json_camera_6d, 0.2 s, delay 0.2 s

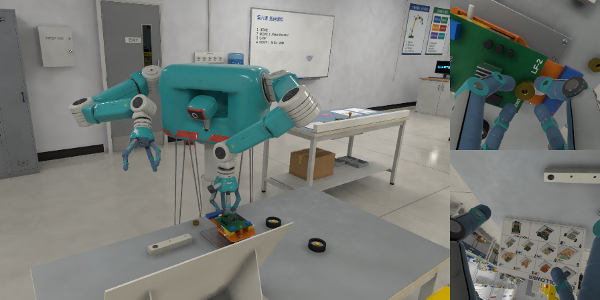R -274 49 1092, 4 94 -35, 96 -14 -25, 96, tips 0 -55 123, 96 0 109, 0 55 123, -93 0 112. L 1 205 1172, -2 95 30, -98 5 -21, 33, tips 0 23 123, 23 0 123, 0 -24 123, -24 0 123. Base. Camera 1498, 2 -95 -30
{"right": {"position": [-0.274, 0.049, 1.092], "rotation": [0.284, 0.322, 0.903, 0.958, -0.138, -0.252], "gripper": 0.096, "thumb": [0.000, -0.055, 0.123], "index": [0.096, 0.000, 0.109], "middle": [0.000, 0.055, 0.123], "ring": [-0.093, 0.000, 0.112]}, "left": {"position": [0.001, 0.205, 1.172], "rotation": [0.216, 0.296, -0.930, -0.976, 0.049, -0.212], "gripper": 0.033, "thumb": [0.000, 0.023, 0.123], "index": [0.023, 0.000, 0.123], "middle": [0.000, -0.024, 0.123], "ring": [-0.024, 0.000, 0.123]}, "base": [0.000, 0.000, 0.000]}

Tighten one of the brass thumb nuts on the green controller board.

{"right": {"position": [-0.274, 0.049, 1.092], "rotation": [0.284, 0.323, 0.903, 0.958, -0.137, -0.252], "gripper": 0.096, "thumb": [0.000, -0.055, 0.123], "index": [0.096, 0.000, 0.109], "middle": [0.000, 0.055, 0.123], "ring": [-0.097, 0.000, 0.108]}, "left": {"position": [0.002, 0.206, 1.172], "rotation": [0.724, 0.214, -0.655, -0.689, 0.204, -0.695], "gripper": 0.028, "thumb": [0.000, 0.019, 0.122], "index": [0.019, 0.000, 0.121], "middle": [0.000, -0.019, 0.121], "ring": [-0.019, 0.000, 0.121]}, "base": [0.000, 0.000, 0.000]}
